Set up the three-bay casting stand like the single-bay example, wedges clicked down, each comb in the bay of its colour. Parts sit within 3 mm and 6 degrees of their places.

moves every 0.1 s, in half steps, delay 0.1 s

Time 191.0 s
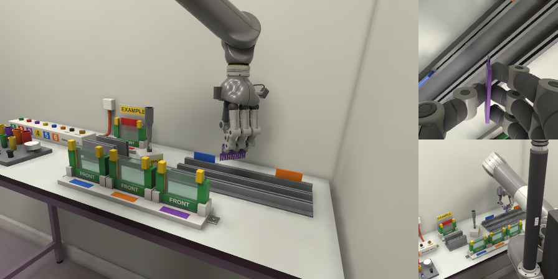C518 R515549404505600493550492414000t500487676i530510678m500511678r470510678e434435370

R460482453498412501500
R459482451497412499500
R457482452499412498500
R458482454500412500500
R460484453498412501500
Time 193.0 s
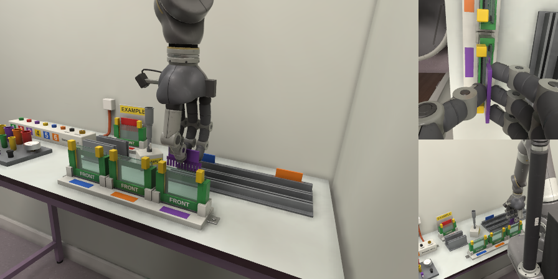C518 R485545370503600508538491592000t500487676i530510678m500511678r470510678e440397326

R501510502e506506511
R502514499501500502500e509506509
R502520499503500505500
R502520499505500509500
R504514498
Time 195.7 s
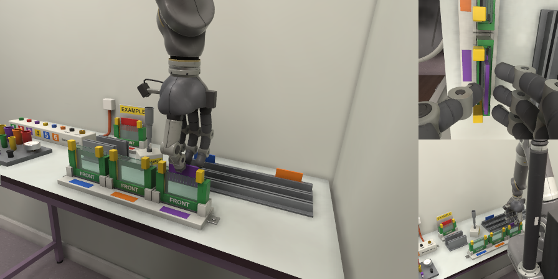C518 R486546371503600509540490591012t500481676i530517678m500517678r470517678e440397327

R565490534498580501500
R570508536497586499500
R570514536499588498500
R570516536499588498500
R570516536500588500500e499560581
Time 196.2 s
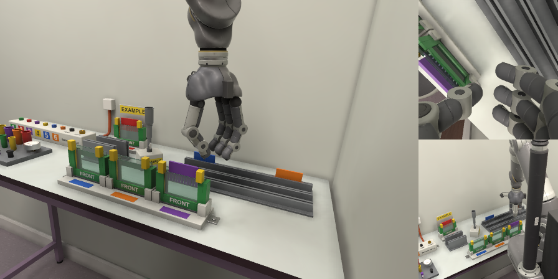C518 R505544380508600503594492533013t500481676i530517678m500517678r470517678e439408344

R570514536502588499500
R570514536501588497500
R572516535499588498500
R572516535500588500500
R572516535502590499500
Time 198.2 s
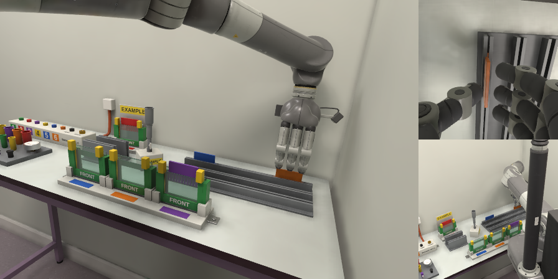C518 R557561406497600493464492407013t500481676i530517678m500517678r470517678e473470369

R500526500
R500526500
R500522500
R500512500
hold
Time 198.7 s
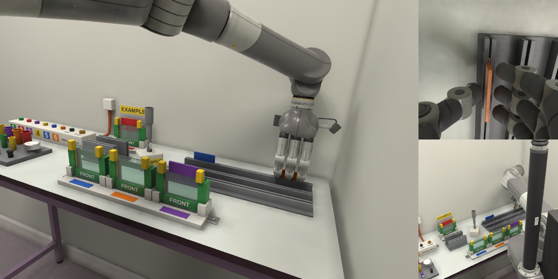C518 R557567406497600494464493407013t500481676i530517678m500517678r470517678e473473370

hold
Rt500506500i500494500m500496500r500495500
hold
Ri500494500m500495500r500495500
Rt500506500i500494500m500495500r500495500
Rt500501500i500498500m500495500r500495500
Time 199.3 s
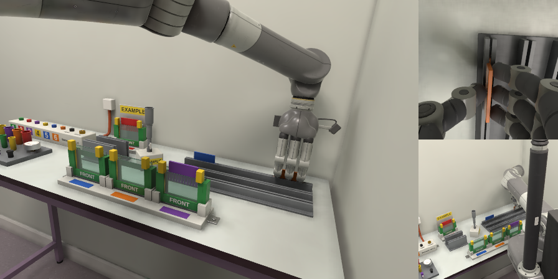C518 R557567406497600494464493407004t500486676i530512679m500513678r470512678e473473370

Ri500499499m500495500r500498500
Rt500505498i500496498m500499499r500499499
Rt500510496i500494498m500498499r500497499
Rt500514494i500493498m500496498r500495498
Ri500493497r500494497
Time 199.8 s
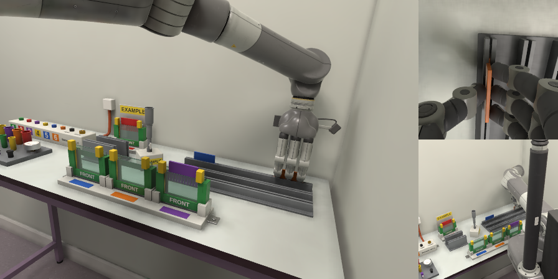C518 R557567406497600494464493407001t500487676i530510679m500511678r470511678e473473370

Ri500492497m500495497
hold
Rm500495498
Rr500494498
hold
R500494500
R500482500
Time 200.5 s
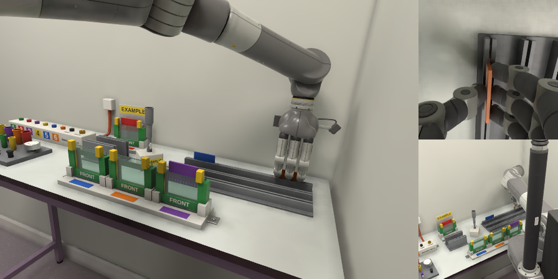C518 R557567406497600494464493407000t500487676i530510679m500511678r470511678e473473370

R500466500
R500456500e489482501
R485450497500486500500
R453446493500460500500
R426452484499438498500
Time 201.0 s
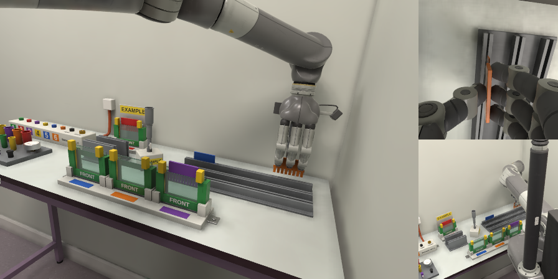C518 R553555405498600494477494403000t500487676i530510678m500511678r470511678e466463372

R407468481497422499500
R400480480496414500500
R396482477496410502500
R393482476498410501500
R393482476497408499500
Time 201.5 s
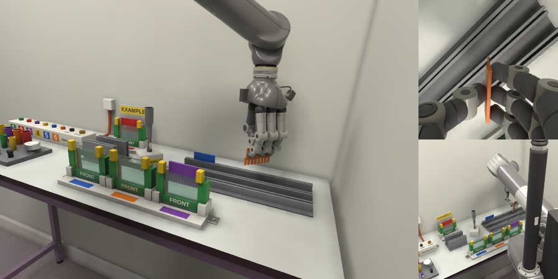C518 R529549400504600494547493412000t500487676i530510678m500511678r470511678e445442372

R393482476497408499500
R394482478497410499500
R395482475497410499500
R395482475497410499500
R396482477498410501500
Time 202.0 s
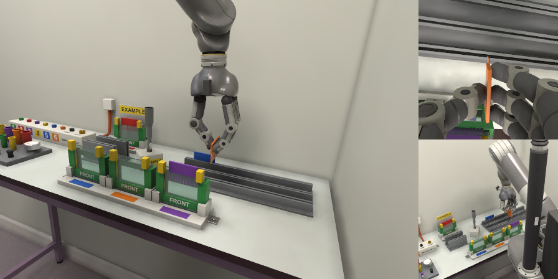C518 R500544393510600499597490480000t500487676i530510678m500511678r470511678e428416356

R396482477498410501500e477440424
R398484476498410501500
R396484477498410501500
R400484477500412500500
R402486476500414500500
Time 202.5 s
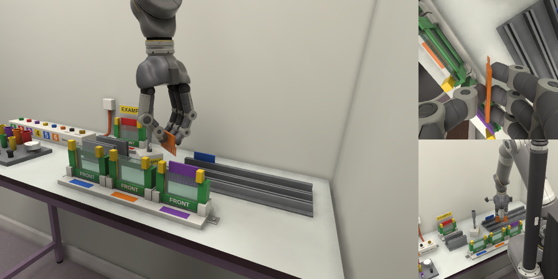C518 R468539387508599508572489569000t500487676i530510678m500511678r470511678e422397329

R416496480500426500500
R442510487498450501500
R470514493498474501500
R488508499499490503500
R497502499501498502500
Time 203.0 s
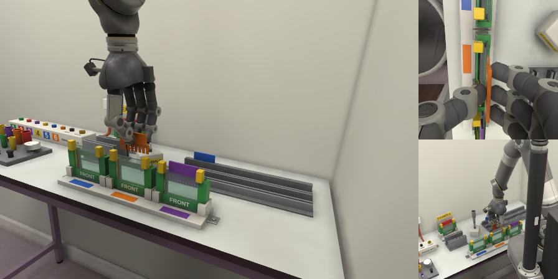C518 R454540384505599510537489592000t500487676i530510678m500511678r470511678e422394323

hold
hold
R499518498498504501500
R495534496496506502500
R498528501
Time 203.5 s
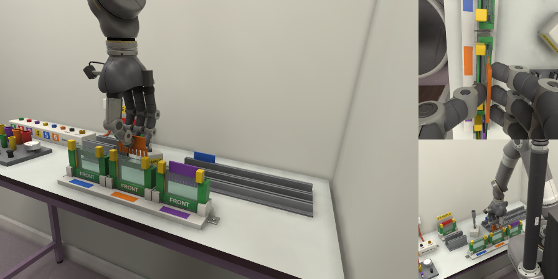C518 R453544383504600509539490592000t500487676i530510678m500511678r470511678e422395326

R502516504
R503512501
R500514500
R500518500503500505500
R503520496505500509500
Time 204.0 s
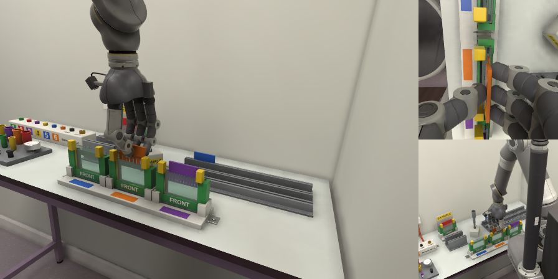C518 R453549384502600510540490591000t500487676i530510678m500511678r470511678e425397330

R505514497
R502506499
R498506501498500496500
R496510502498500492500
R496506502498500492500
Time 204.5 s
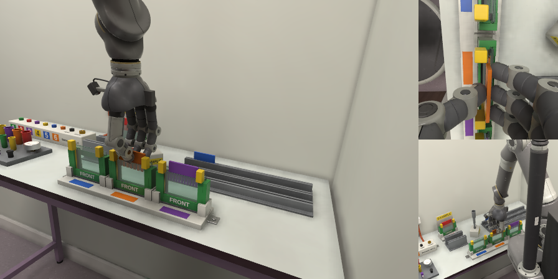C518 R454552384503599510539490591000t500487676i530510678m500511678r470511678e425398333

hold
R499502498i500494498r500493497
hold
Rt500509496i500495498m500496498r500495498
Rt500503499i500498500m500499500r500498500
Rt500499500i500501500m500501500r500501500
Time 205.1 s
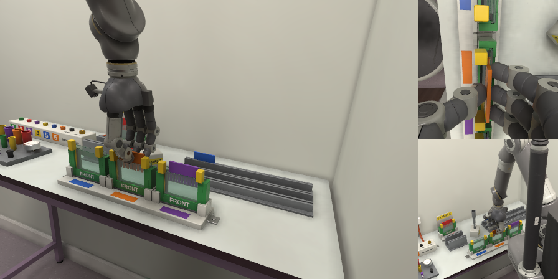C518 R454552384504599510539489591000t500487676i530510678m500511678r470511678e424398333

Rt500498500i500502500m500502500r500502500
Rt500497500i500504500m500503500r500503500
Rt500496500i500505500m500505500r500504500
Ri500506500r500505500
Ri500504500m500502500r500503500
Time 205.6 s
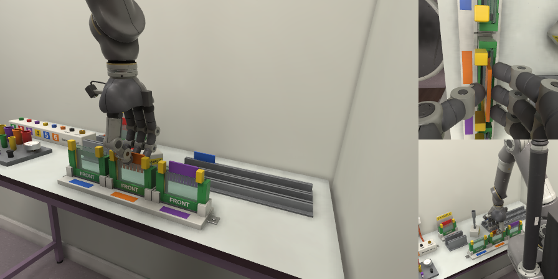C518 R454552384504599509539490591009t500483676i530514679m500515678r470515678e424399333

Ri500501500r500501500
hold
Rt500500499
hold
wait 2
R500474500
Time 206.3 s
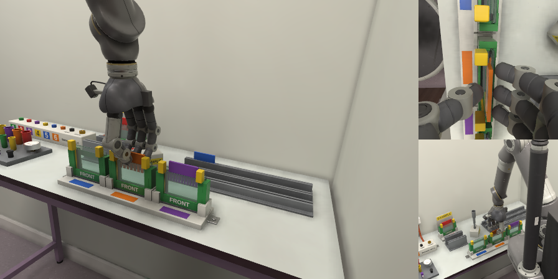C518 R454552384504599509539490591011t500482676i530516678m500516678r470517678e424399333

R504450503500506500500t500498500i500501500m500501500r500501500
R515450517500532500500
R530466532498562501500t500499500
R538490543498580501500e466524542
R541508549500586500500e463538564
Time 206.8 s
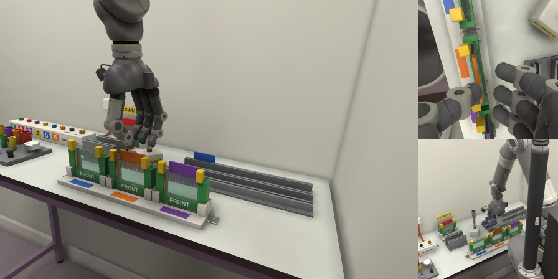C518 R457542387506599508561490579013t500480676i530517679m500517678r470518678e420397329

R543514548500588500500
R544516547500588500500
R544516545500588500500
R542514546500588500500
R543514548500588500500
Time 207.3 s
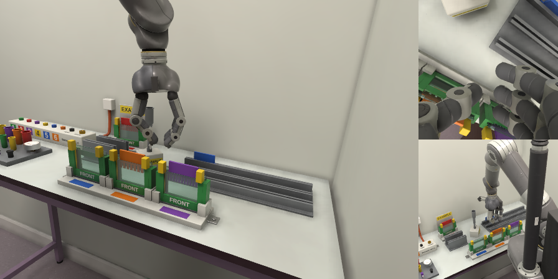C518 R469545400509600500599491506013t500480676i530517679m500517678r470518678e412409348

R543516548502588499500
R544516545502588499500
R544514545502586499500
R544514547500586500500e506578555
R544516547500588500500
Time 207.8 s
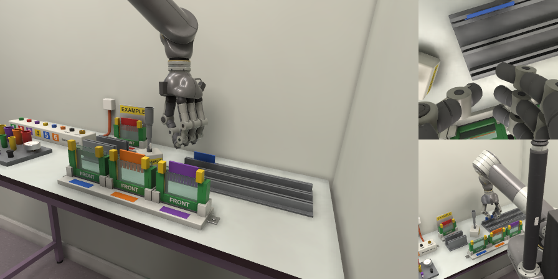C518 R481549413506600493570491429013t500480676i530517679m500517678r470518678e410429366

R544516545502588499500
R544516545502588499500
R543518543502586499500
R541522540502580499500
R529526530502558499500
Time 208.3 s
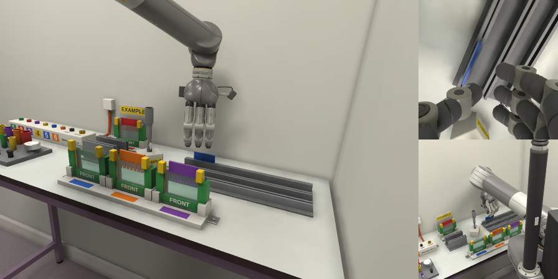C518 R493554426499600491493491401013t500480676i530517679m500517678r470518678e418451379

R518526518502534499500
R508516507502516499500
hold
hold
hold
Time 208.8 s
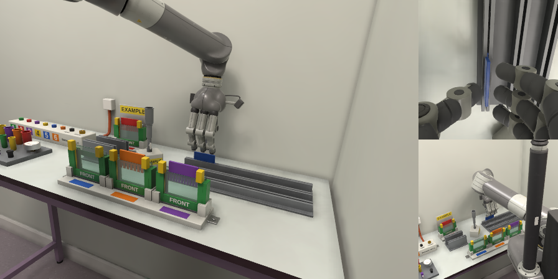C518 R497559430497600492462491408013t500480676i530517679m500517678r470518678e423460381

R499510498502498499500
R499520498
R499526498
R500528500
R500526500
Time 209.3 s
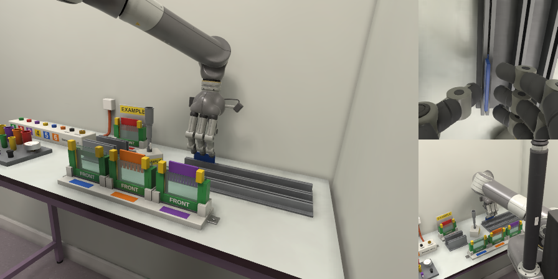C518 R497564430497600493463492407013t500480676i530517679m500517678r470518678e423462382

R500520500
R500512500
hold
hold
Rt500504500i500495500m500496500r500495500
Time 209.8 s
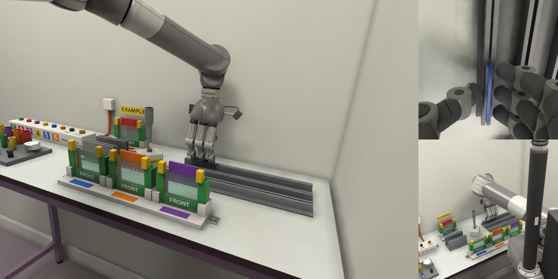C518 R497567430497600493463492407013t500480676i530517679m500517678r470518678e423464382

Ri500494500m500495500r500494500
Rt500504500i500494499m500495500
Rt500505500i500494499m500495500r500494499
Ri500494500m500495500r500494500
Rt500499500i500499500m500495500
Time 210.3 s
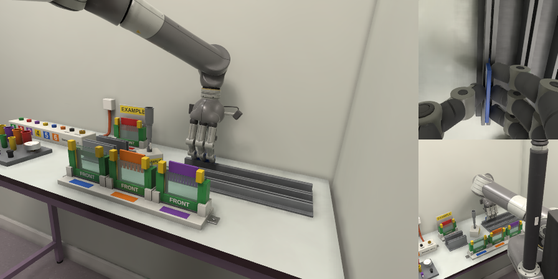C518 R497567430497600493463492407003t500485676i530510678m500511678r470511678e423463382

Rt500503498i500499499m500499499r500499499
Rt500509496i500497498m500498498r500498498
Rt500513494i500495497m500497497r500496497
Rt500511496m500496498
Rt500510496i500494498m500495498r500495498
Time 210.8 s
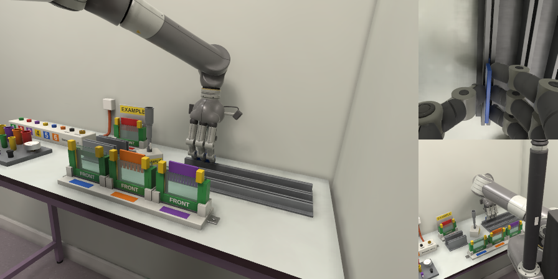C518 R497567430497600493463492407000t500487675i530510678m500510677r470510678e423463382

hold
hold
R500486500
R500472500
R500460500
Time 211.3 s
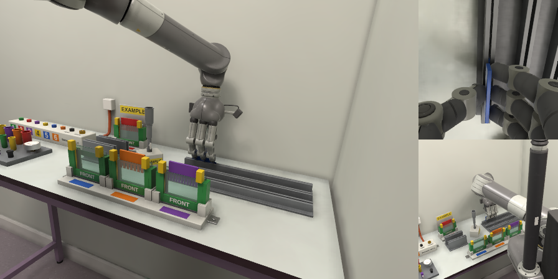C518 R497565430497600493463492407000t500487675i530510678m500510677r470510678e423463382

R496452497501496502500
R484436486501478502500e477452485
R467424472500456500500
R448432457497432499500
R438450446497414499500
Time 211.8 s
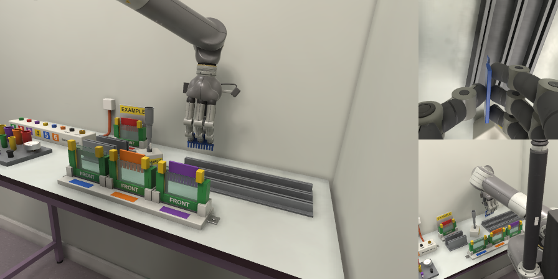C518 R490547424499600493494493400000t500487675i530510678m500510677r470510678e415445376

R434468442497408499500
R431478441497406499500
R429480445497406499500
R427482450497406499500
R425482455497406499500
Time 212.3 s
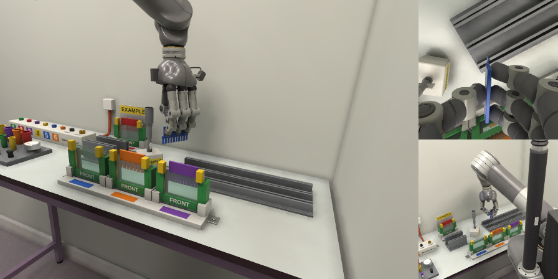C518 R473541411506600495568492427000t500487675i530510678m500510677r470510678e404425362

R424482458497406499500
R423482463497408499500
R420482471497408499500
R418482477500408500500
R416484480500408500500
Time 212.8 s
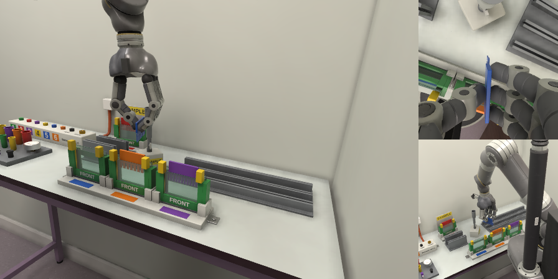C518 R449536401510599503598490517000t500487675i530510678m500510677r470510678e402402336

R416486485498410501500e510466441
R415490488497410499500
R416502489500410500500
R422514488500416500500
R448528491500442500500
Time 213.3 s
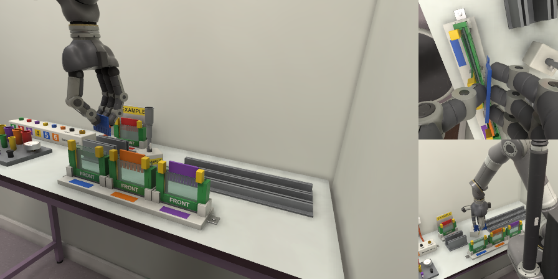C518 R426535397506599510550489586000t500487675i530510678m500510677r470510678e406396323

R471536497501470502500
R489526501499488503500
hold
R501500497
hold
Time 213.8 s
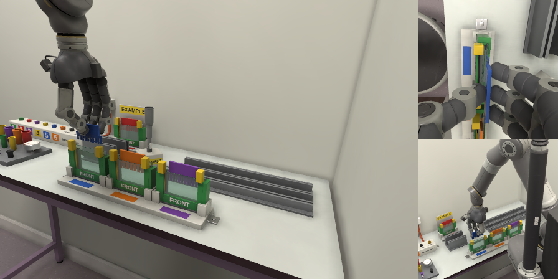C518 R422540397504599510537489592000t500487675i530510678m500510677r470510678e406397326

Ri500493497m500496499
hold
R500508500500502500500
R499526498
R498532501499502503500
R500522504
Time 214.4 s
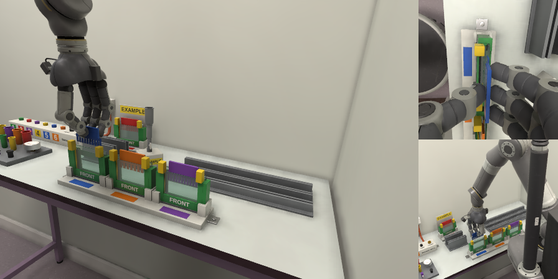C518 R422543396504599510538489592000t500487675i530509678m500510678r470510678e405398328

R502512504
R500512500
R500516500502500504500
R504522498504500507500
R505518497504500507500
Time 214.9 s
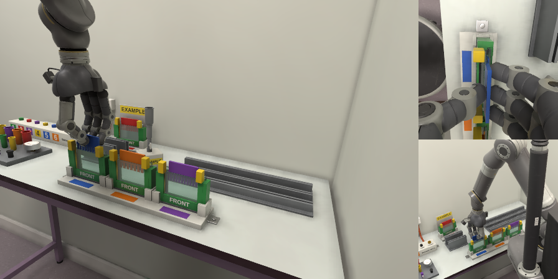C518 R422549397501599511539490592000t500487675i530509678m500510678r470510678e408400334

R504508498
R499504498499500498500
R497508499496500493500
R496508502496500493500
hold
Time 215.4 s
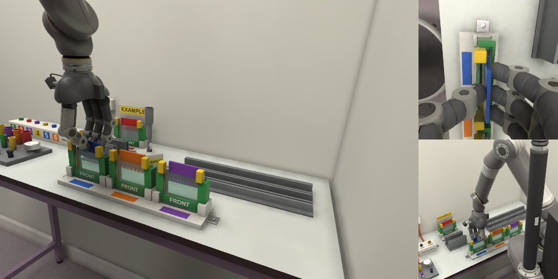C518 R422551397501599510539490592000t500487675i530509678m500510678r470510678e407401335

hold
hold
hold
Rt500505498i500497499m500498499r500497499
Rt500500501i500499500m500499500r500499500
Rt500498500i500502500m500502500r500502500
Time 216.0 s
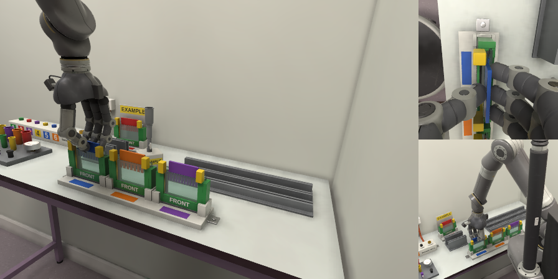C518 R422552397503599510539490592001t500486675i530510678m500510678r470510678e405402336

Rt500497500i500503500m500503500r500503500
Rt500497499i500504500m500504500r500504500
hold
Rt500499500i500504500m500503500r500503500
R500500500
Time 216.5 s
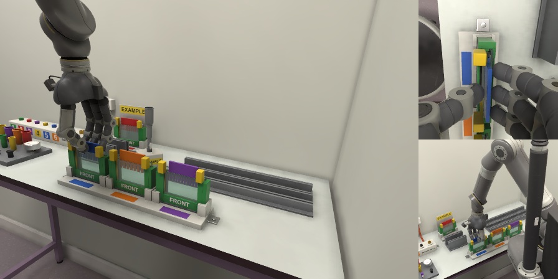C518 R422552397503600510539490592008t500483675i530514678m500514678r470514678e405402336

Rm500502500
Rt500499500r500501500
hold
hold
R500470500
R500440500t500495501i500505500m500505500r500505500
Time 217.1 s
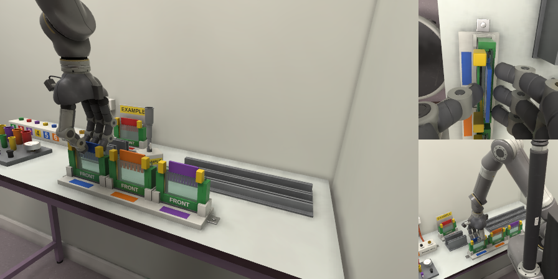C518 R422550397503599510539490592012t500482675i530516678m500516678r470516678e406401334

R499422498t500487501i500513500m500513500r500513500
R501414497t500487500i500513500m500513500r500513500
R500408500499500498500t500490500e512470431
R500408500
R500428500i500502500
